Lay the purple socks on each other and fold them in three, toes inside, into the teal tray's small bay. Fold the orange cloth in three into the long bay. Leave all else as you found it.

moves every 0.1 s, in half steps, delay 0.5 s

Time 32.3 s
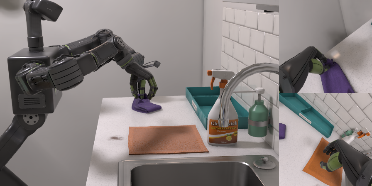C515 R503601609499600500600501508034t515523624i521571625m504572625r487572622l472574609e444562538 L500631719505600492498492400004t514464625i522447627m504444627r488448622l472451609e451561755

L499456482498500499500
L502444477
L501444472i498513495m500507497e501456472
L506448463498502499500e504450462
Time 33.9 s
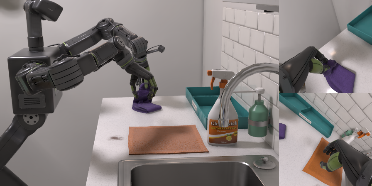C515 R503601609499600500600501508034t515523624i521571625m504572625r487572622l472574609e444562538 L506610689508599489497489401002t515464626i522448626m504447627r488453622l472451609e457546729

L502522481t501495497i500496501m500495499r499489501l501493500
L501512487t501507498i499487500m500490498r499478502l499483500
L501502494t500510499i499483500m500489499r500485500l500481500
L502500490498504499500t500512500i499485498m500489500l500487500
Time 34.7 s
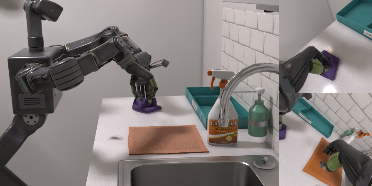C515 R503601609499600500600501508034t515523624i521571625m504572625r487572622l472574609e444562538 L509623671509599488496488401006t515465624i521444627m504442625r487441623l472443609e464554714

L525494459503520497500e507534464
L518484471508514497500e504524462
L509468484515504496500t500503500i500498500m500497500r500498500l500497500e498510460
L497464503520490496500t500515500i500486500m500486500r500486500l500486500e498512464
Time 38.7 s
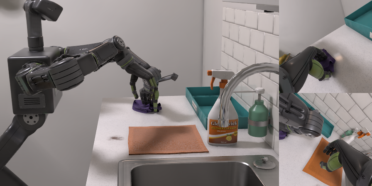C515 R503601609499600500600501508034t515523624i521571625m504572625r487572622l472574609e444562538 L513630670507598518517516403046t515484624i521424625m504422625r488422621l472421609e465567690

L497498507t500496500i500506500m500505500r500505500l500505500
L497500507t500496500i500506500m500504500r500505500l500505500
L496500509t500495500i500506500m500505500r500505500l500505500
L496498509t500495500i500506500m500504500r500505500l500505500
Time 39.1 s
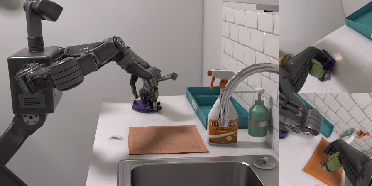C515 R503601609499600500600501508034t515523624i521571625m504572625r487572622l472574609e444562538 L513630671507598518517516403036t515480624i521429625m504427625r488428622l472427609e465566691

L497498507t500495500i500507500m500504501r500505500l500505500
L497500507t500495500i500507500m500504501r500505500l500505500
L497500507t500494500i500508499m500505500r500505500l500505500
L497500507t500494500i500508499m500506500r500505500l500505500
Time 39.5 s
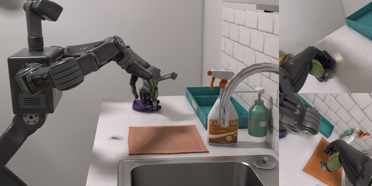C515 R503601609499600500600501508034t515523624i521571625m504572625r487572622l472574609e444562538 L513629672507598518517516403026t515476624i521436626m504432625r488434622l472433609e465565693

L499500508t500493500i500508499m500505500r500506500l501505500
L498502510t501496499i500508498m500505500r500506500l501505500
L498504510i500508498m500506500r500506499l500505500
L496504509i500504499m500506500r500506499l500505500
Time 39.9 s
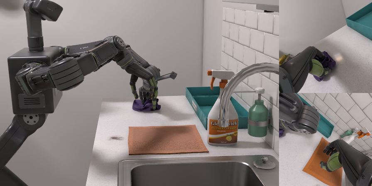C515 R503601609499600500600501508034t515523624i521571625m504572625r487572622l472574609e444562538 L513629674507598517517516403016t515471625i521442626m504438626r488440622l472440609e465564695

Lm500506500r500506500l500504500
L498504504
Lt501487498i499506498m501502499
Lt502480495i498510496m501504497r500502499
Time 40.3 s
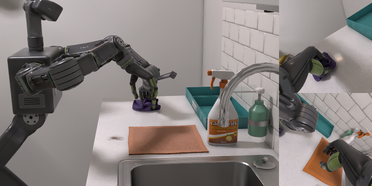C515 R503601609499600500600501508034t515523624i521571625m504572625r487572622l472574609e444562538 L512629675508598517517516403011t514472626i522448626m504444626r488446622l473446609e466564696

L499498502t502474492i498513495m501505497
L498494504
L498490505m500505498
L497476507e501500512
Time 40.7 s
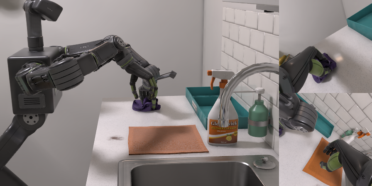C515 R503601609499600500600501508034t515523624i521571625m504572625r487572622l472574609e444562538 L512629676508598517517516403010t515473626i522449626m504448626r487452622l472451609e466564697

L496458509e500492515
L496444514500508500500e495472520
L498434519500518500500e493460530
L499428526500532500500
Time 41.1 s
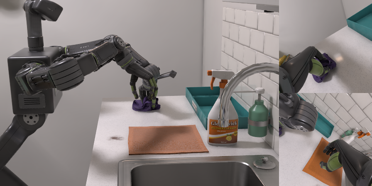C515 R503601609499600500600501508034t515523624i521571625m504572625r487572622l472574609e444562538 L512628676507598517517516403006t514470625i521449626m505448625r487452622l472451609e466563697

L504424535500546500500e477430557
L506424540499554502500e466424566
L508430541499556502500
L513444541501558503500
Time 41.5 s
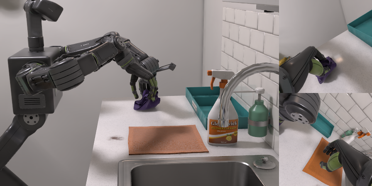C515 R503601609499600500600501508034t515523624i521571625m504572625r487572622l472574609e444562538 L512619678508598517513516402006t514470625i521449626m504448625r487452622l472451609e465560701

L516460538503558503500
L519472537503558503500
L519478537505558504500
L519480537505558504500
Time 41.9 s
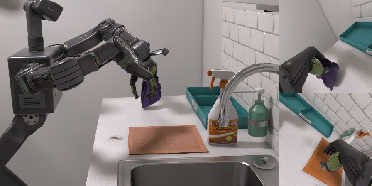C515 R503601609499600500600501508034t515523624i521571625m504572625r487572622l472574609e444562538 L514603685513598513478515404006t515470625i521449626m504448625r487452622l472451609e460545714

L519480535505560504500
L519480535505558502500
L518482534505554502500
L512486527504542502500
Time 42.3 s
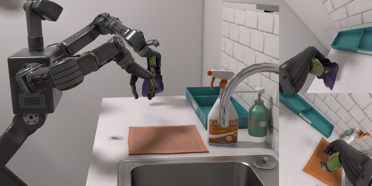C515 R503601609499600501600501508034t515523624i521571625m504572625r487572622l472574609e444562538 L518595693515598508438516423005t516469625i521449626m504448625r487453622l472451609e453539731

L507490518503528499500
L503494508501516498500
L501496503
hold
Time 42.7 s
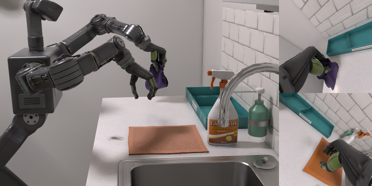C515 R503601609499600500600501508034t515523624i521571625m504572625r487572622l472574609e444562538 L523590700516599506411517458005t516469625i521449626m504449625r487453622l472451609e446541747

hold
hold
hold
hold
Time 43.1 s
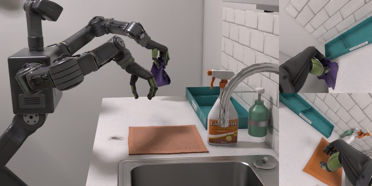C515 R503601609499600500600501508034t515523624i521571625m504572625r487572622l472574609e444562538 L525589704517598504404518477005t516469625i521449626m504449625r487453622l472451609e443545755

L497498501
hold
hold
hold
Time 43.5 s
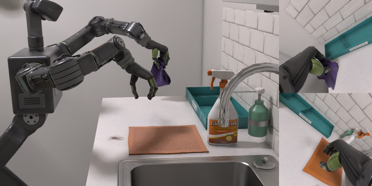C515 R503601609499600500600501508034t515523624i521571625m504572625r487572622l472574609e444562538 L525589704517598504404518476005t516469625i521449626m504449625r487453622l472451609e443545755

hold
hold
L497498501
hold
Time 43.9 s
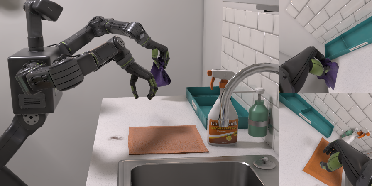C515 R503601609499600500600501508034t515523624i521571625m504572625r487572622l472574609e444562538 L525589704517598504404518476005t516469625i521449626m504449625r487453622l472451609e443545755

hold
hold
hold
hold
